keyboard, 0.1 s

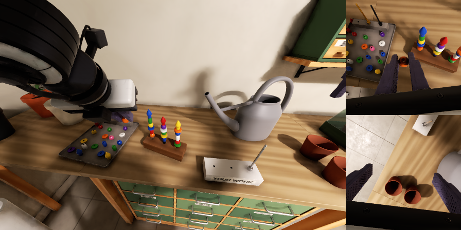R 418 115 192, 0 100 0, -24 0 97, 128. L -146 208 284, -6 79 62, 100 0 9, 21. Base. Head 6 35. Camera 442, 0 57 82, 100 0 0

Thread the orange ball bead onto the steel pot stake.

L> d20 r3 s4 e4 x21
